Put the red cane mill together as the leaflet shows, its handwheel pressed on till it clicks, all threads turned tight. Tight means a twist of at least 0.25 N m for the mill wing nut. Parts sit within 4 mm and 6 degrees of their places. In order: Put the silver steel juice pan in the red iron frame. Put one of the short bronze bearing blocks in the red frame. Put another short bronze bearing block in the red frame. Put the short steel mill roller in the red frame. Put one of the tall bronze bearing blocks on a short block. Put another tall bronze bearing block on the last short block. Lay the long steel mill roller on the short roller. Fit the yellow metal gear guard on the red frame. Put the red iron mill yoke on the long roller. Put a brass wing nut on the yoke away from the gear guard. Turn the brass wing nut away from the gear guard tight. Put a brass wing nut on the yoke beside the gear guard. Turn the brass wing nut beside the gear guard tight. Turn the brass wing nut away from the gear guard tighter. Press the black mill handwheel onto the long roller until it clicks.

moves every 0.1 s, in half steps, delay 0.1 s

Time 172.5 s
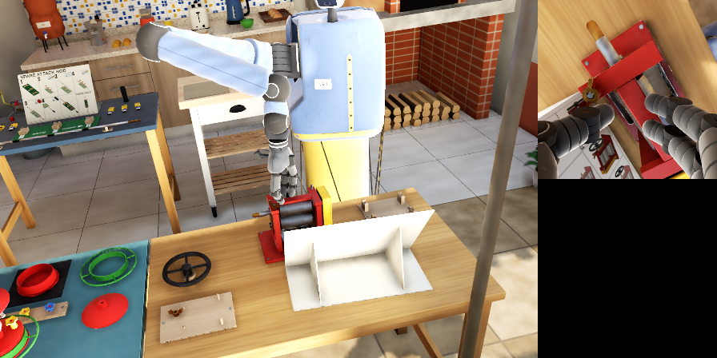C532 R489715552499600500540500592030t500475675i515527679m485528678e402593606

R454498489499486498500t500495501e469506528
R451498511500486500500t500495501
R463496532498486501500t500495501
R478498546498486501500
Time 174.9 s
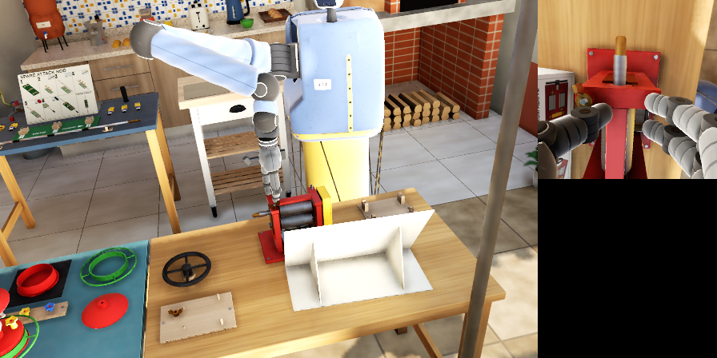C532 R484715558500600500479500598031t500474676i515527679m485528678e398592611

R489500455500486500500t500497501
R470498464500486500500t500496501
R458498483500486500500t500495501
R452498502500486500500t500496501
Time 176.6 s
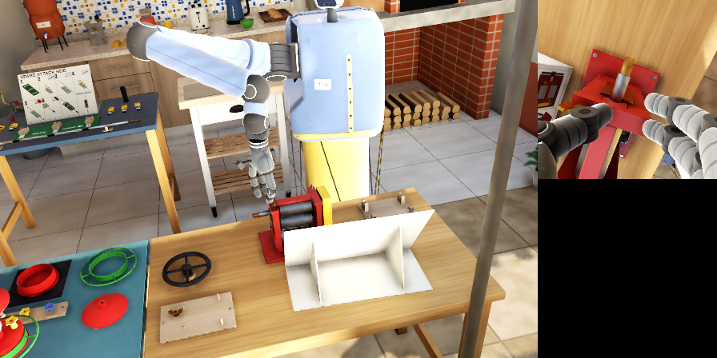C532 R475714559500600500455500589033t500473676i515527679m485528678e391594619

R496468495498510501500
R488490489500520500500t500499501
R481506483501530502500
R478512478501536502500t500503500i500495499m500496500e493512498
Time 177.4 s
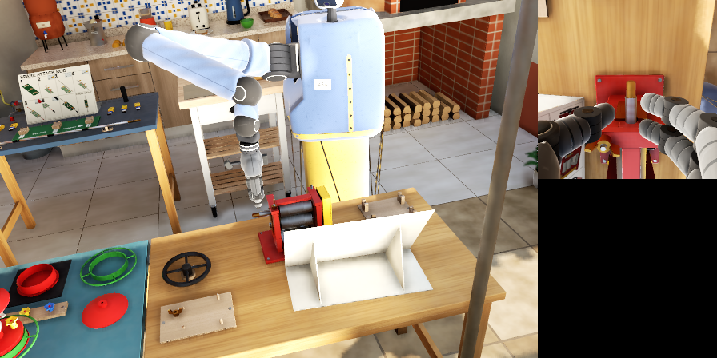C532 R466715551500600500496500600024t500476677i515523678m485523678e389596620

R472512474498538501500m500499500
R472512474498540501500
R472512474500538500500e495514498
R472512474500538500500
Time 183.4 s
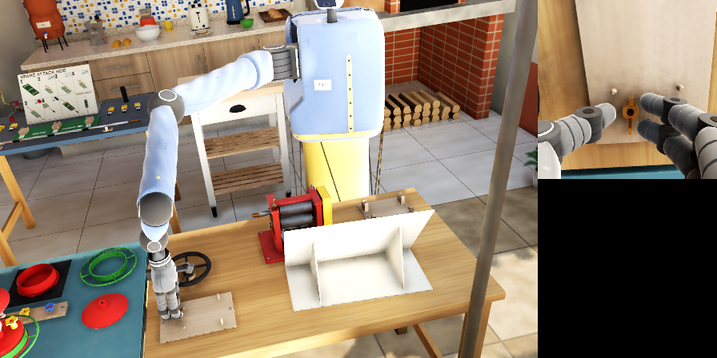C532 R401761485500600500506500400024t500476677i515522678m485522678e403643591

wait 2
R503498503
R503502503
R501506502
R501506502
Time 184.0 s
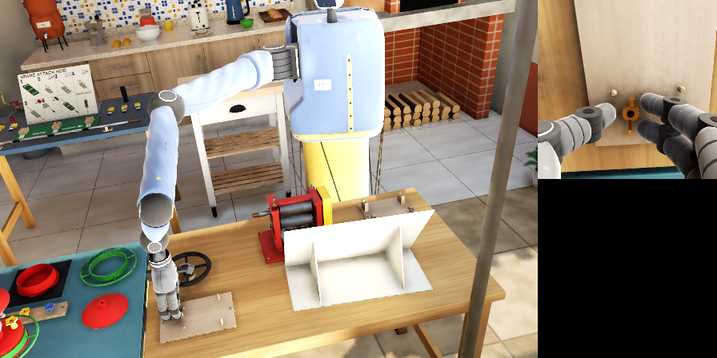C532 R401762485500600500506500400024t500476677i515522678m485522678e403643591

R503496503
hold
R503496501
hold
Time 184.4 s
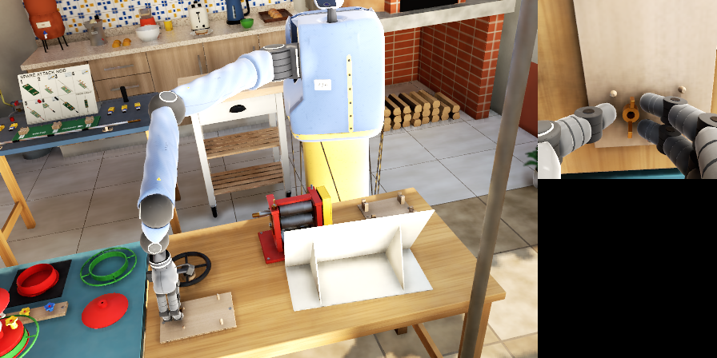C532 R401762485500600500506500400024t500476677i515522678m485522678e403643591

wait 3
R501498502
R501500502t500504500i500497500m500496500
Rt500505500i500496500m500495500
R503500503t500505500i500496500
Rt500505500i500496500m500495500
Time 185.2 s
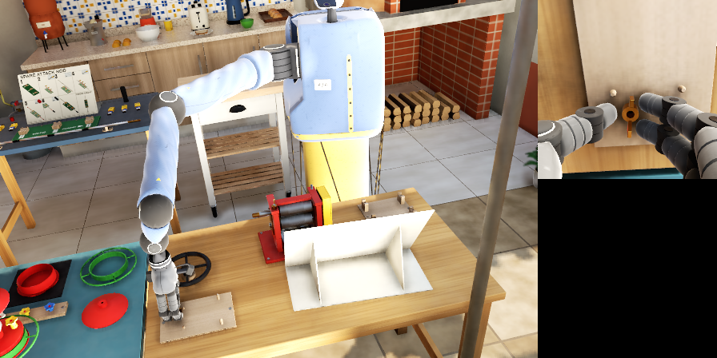C532 R401762485500600500506500400018t500479677i515520678m485519678e403643590

Rt500505500i500496500m500495500
Rt500505500i500496500m500495500
Rt500505500i500496500m500495500
Rt500501500i500495500m500499500
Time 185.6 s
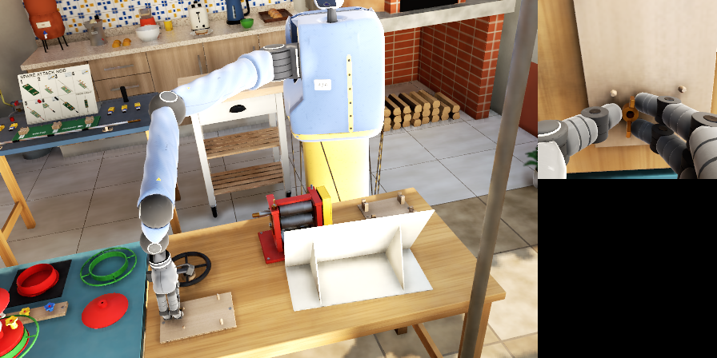C532 R401762485500600500506500400010t500483677i515516678m485514678e404643590

Rt500503499i500499500m500498499
Rt500506497i500497498m500496498
Rt500510496i500496497m500493497
Ri500495497
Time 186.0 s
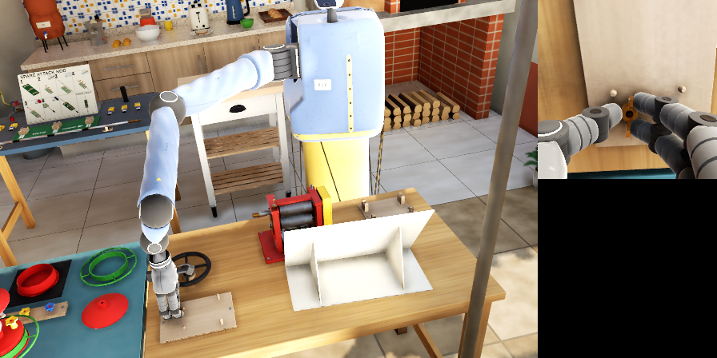C532 R401762485500600500506500400008t500484677i515514678m485513678e404643590

hold
hold
R503486501498498501500
R506468504498496501500
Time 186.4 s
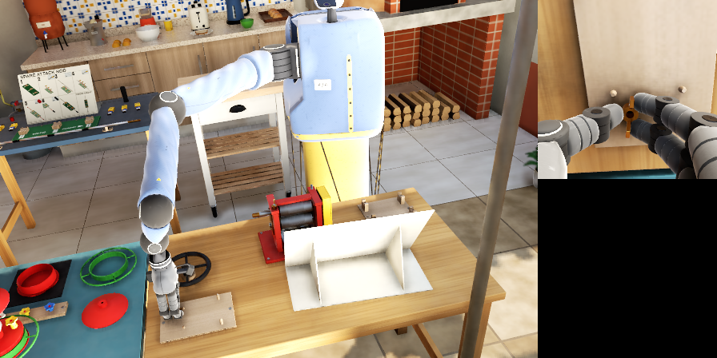C532 R401762485500600500506500400007t500484676i515514677m485513678e403643591

R521444518500486500500
R537428532500476500500
R548424540500468500500
R553426543500462500500e485442522
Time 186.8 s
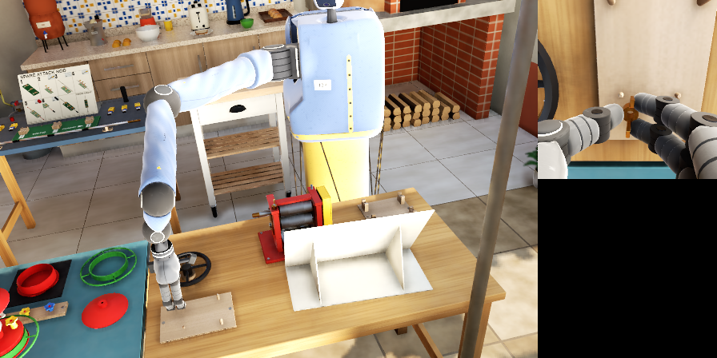C532 R406751489499600499518499402007t500485676i515515677m485513678e397635597

R555432542502460499500e494430519
R555436542502460499500e495442517
R555444542502462499500e493460517
R553448543502462499500
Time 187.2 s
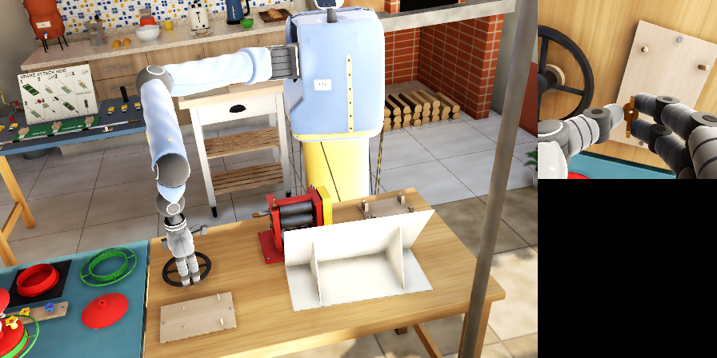C532 R417737498499600499545499411007t500485676i515515677m485513678e394621603

R553452543502460499500
R552454541502460499500
R552456539502462499500
R552460539502462499500
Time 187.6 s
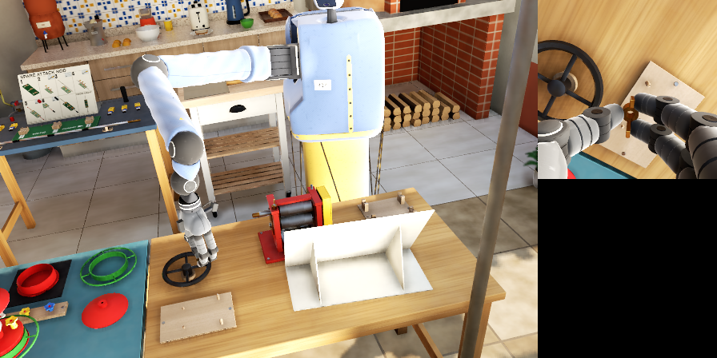C532 R428728506499600499569500428007t500485676i515515677m485513678e391615608

R551462537502460499500e504474505
R549466538502460499500e506470504
R549466538502462499500e511456507
R550470540502462499500e513456506
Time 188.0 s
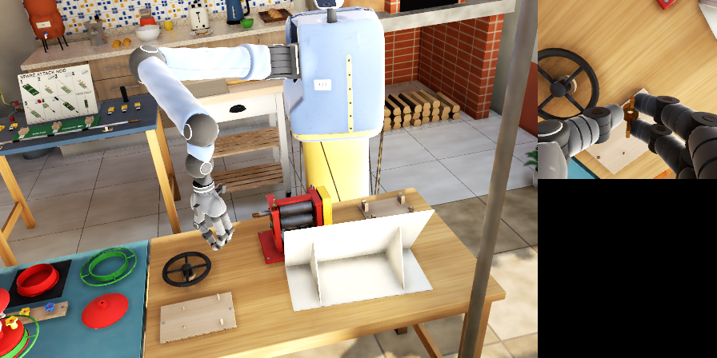C532 R438721514500600499587500450007t500485676i515515677m485513678e392607611

R549470538502462499500e510466505
R549472536500462500500
R549474536500460500500
R547476537502460499500
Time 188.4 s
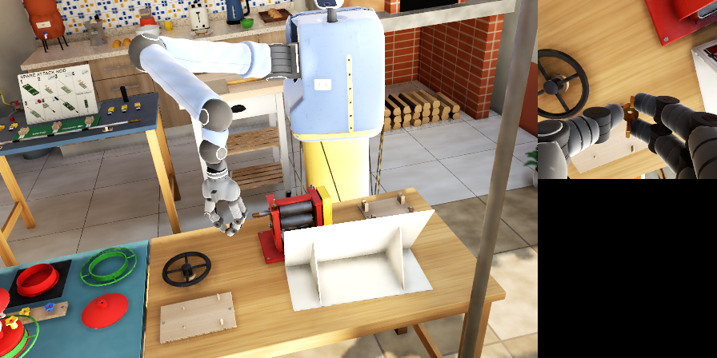C532 R448715522499600499597500476007t500485676i515515677m485513678e393600613

R547478537502462499500
R549480536500462500500e509482501
R546480535500462500500
R546480535502460499500
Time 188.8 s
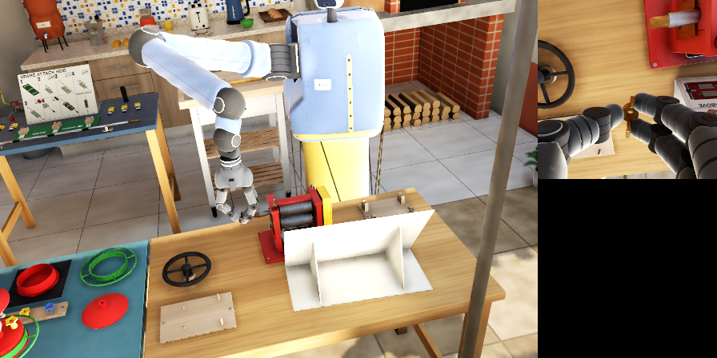C532 R458711529499600499600501505007t500485676i515515677m485513678e394596614

R544484535502462499500
R544486533500462500500
R543486532500462500500
R544486533500462500500e512484498
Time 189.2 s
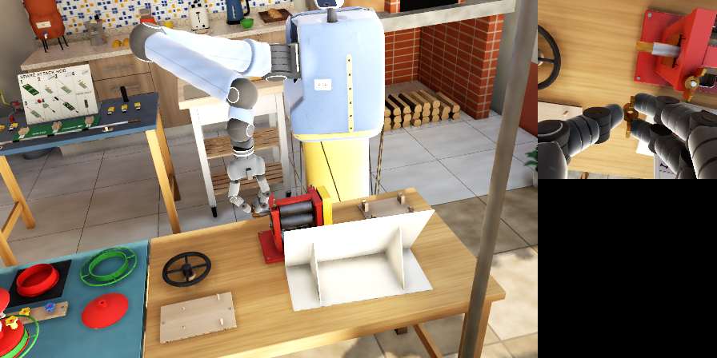C532 R467709536500600499594501533007t500485676i515515677m485513678e395593614

R544488533502462499500
R544490533502460499500t500505498i500497499m500495498
R542490530500462500500
R540490530500462500500
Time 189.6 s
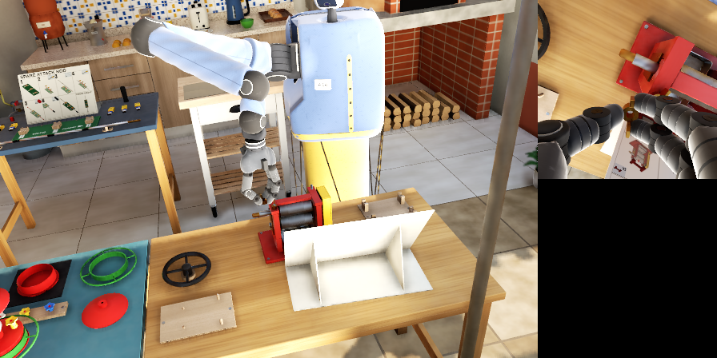C532 R475707543500600499581501559007t500485676i515515677m485513678e398589613

R541492532500462500500
R540494530500462500500e513488495
R540494530500460500500e515486495
R540494530502460499500
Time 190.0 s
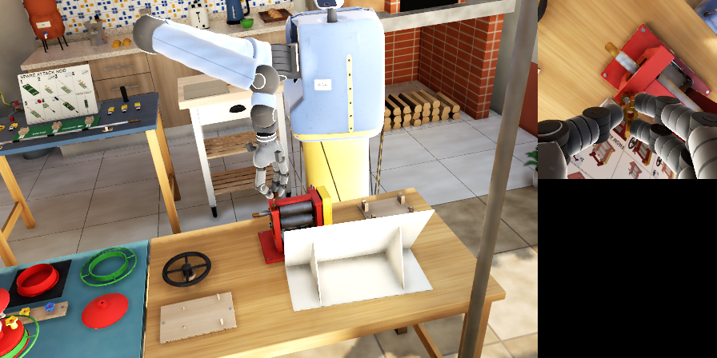C532 R483706549500600499561501579007t500484676i515515677m485513678e401586612

R538494529502462499500t500507497i500495499m500494498
R537496527500462500500t500506498i500496499m500495498
R538496529500462500500
R538496529500462500500e513490493
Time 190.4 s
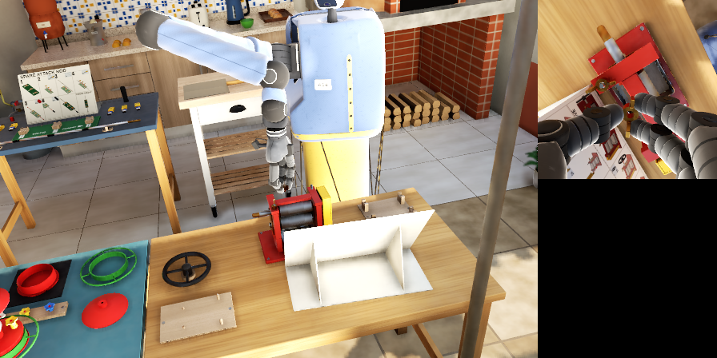C532 R491705555500600499536501593007t500484676i515515678m485513678e404584611

R535498528500462500500e514490493
R532498525500464500500e511494494
R520498516502478499500
R509496507502492499500
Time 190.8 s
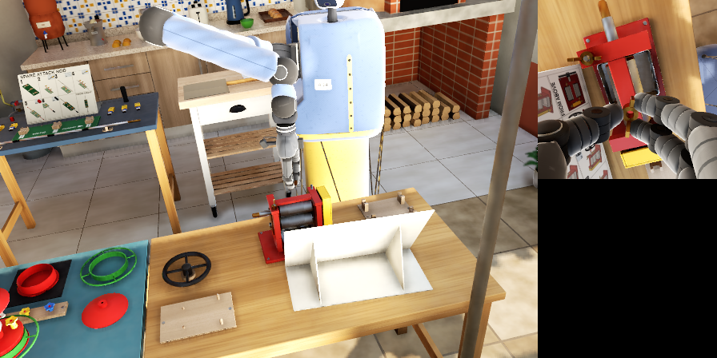C532 R498705560500600499510501600007t500484677i515515678m485513678e408582609

hold
hold
R517498511500484500500
R529498522500468500500
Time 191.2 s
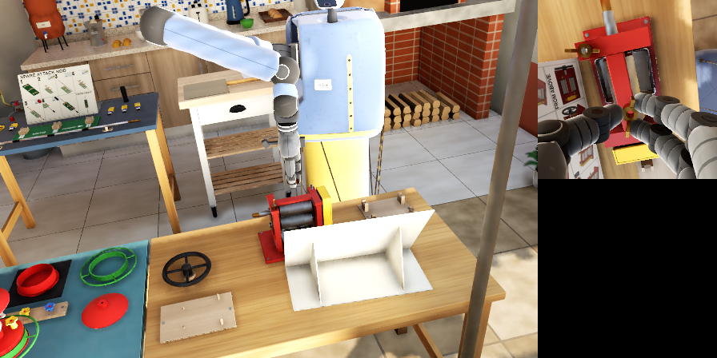C532 R498705560500600500508500600007t500484677i515515678m485513678e408582609

R535500526500462500500
R532500525500462500500
R531500523500462500500t500508497i500495498m500494498e514490493
R529498524500460500500t500506498i500496499m500496499
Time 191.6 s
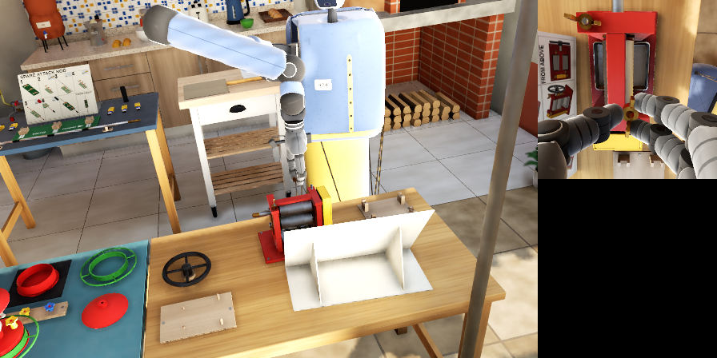C532 R505706565500600500480500598007t500484677i515515678m485513678e412580606

R529498524500462500500t500507497m500495498
R529500522500462500500i500495498m500494497
R526500520500462500500m500494498
R526500520500462500500t500506497m500495498
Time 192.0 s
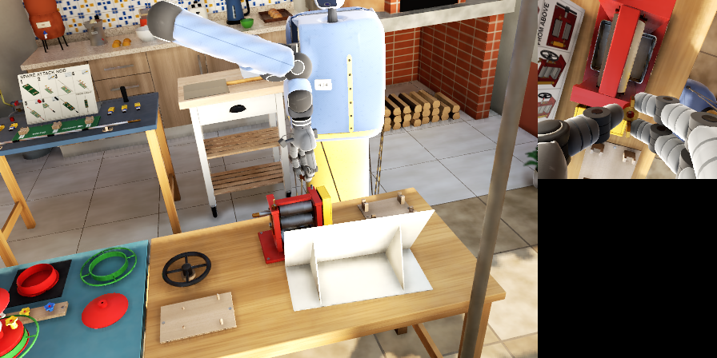C532 R510706570500600500453500588007t500485676i515515678m485513678e416578604

R524500519499466498500t500507497e509498495
R520500514501470497500t500506498i500496499e508496497
R514500510502476499500i500497499e505500496
R509502507500484500500
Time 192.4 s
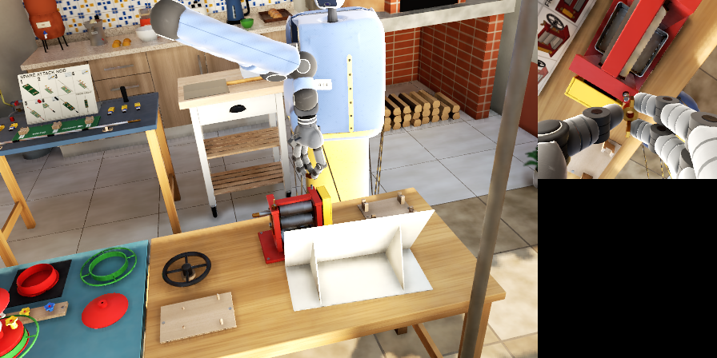C532 R514707573501600500433500574007t500484676i515515678m485513678e419576603

R505502507500492500500
hold
hold
hold
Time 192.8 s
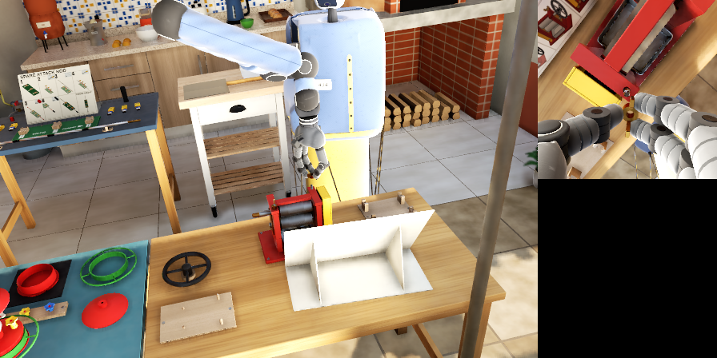C532 R515707574501600501429500571007t500484677i515515678m485513678e419577603

R502500499
R501502496498498501500
R499508490
R496514489
R497514492
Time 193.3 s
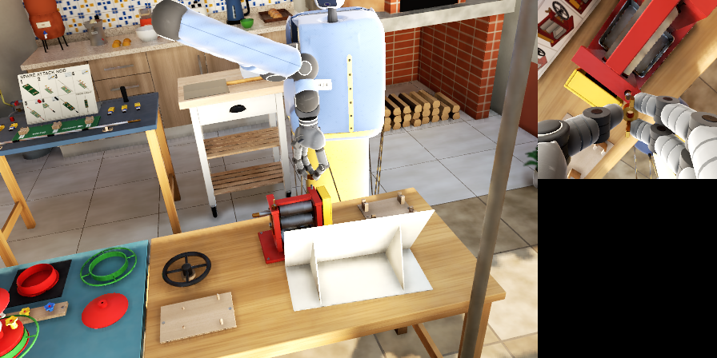C532 R515709572501600500428500570007t500484677i515515678m485513678e419578602

R501510496498498501500
R502506499
R503504501
hold
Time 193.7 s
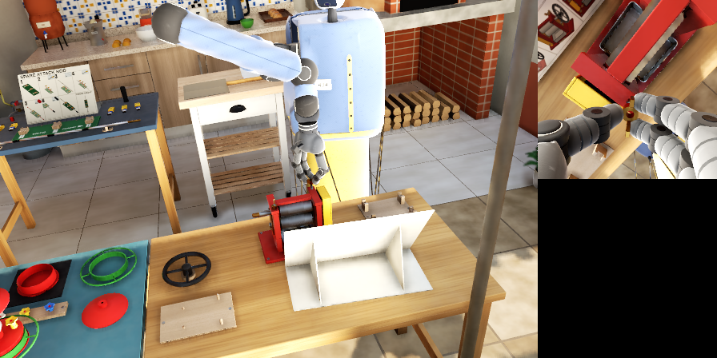C532 R514711571500600499428501569007t500484677i515515678m485513678e419580601

hold
hold
R501498504501500502500
R501502504503502501500
R501506502
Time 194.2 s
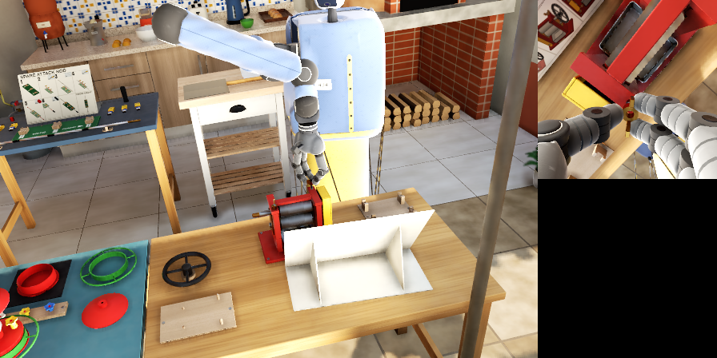C532 R514712571500600500428500569007t500484677i515515678m485513678e420580600

R501508502
R503508501
R503508501
R503510501
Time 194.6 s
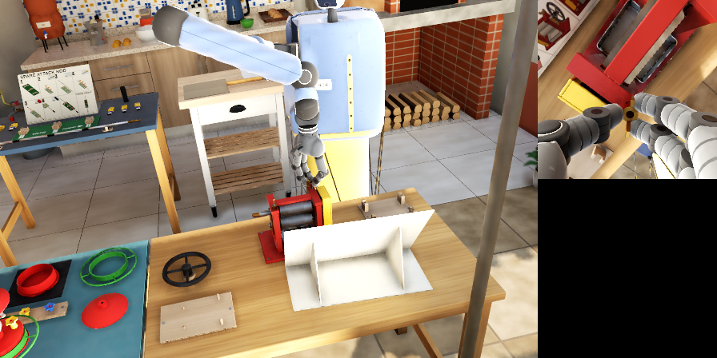C532 R514714571500600500428500570007t500484677i515515678m485513678e420581599

R503508503
R503508503
R501506502
R503498501i500495499
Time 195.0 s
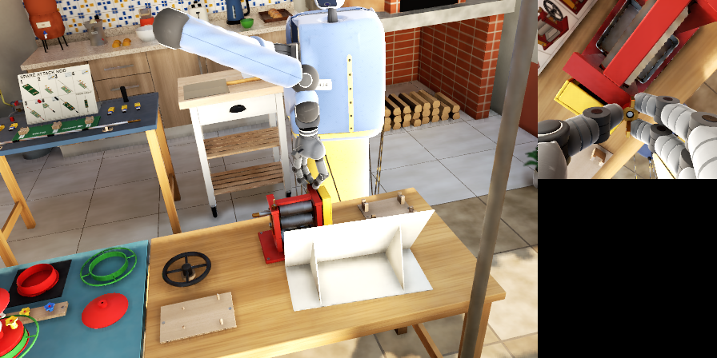C532 R514716571500600500428500570007t500484677i515515677m485513677e420583598

Rt500508497i500495498
hold
R501498502i500494498
Rt500507497
hold
Rm500494498
R501498502500524500500t500508497
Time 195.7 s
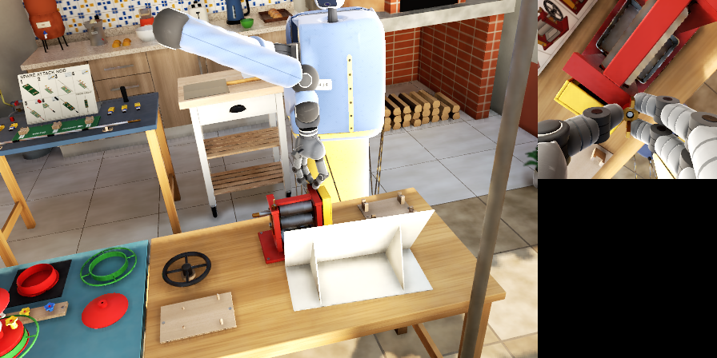C532 R514716571500600500428500570007t500484676i515515678m485513678e420583598

R501498502500562500500
R500498500500586500500e489514500
R498498501500596500500
R499498503500600500500e487514500
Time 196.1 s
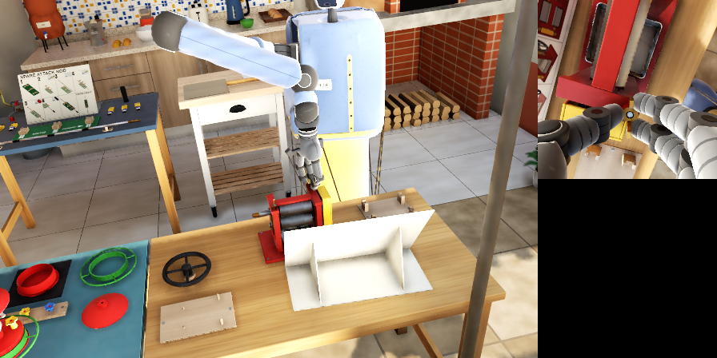C532 R513716571500600500476500597007t500484676i515514678m485513678e418585598

R499498503500598500500
R499498503500596500500t500507497i500496498m500494498e491514499
R501500502500566500500t500503499i500498499m500497499
R501498502500528500500t500499500i500501500m500501500
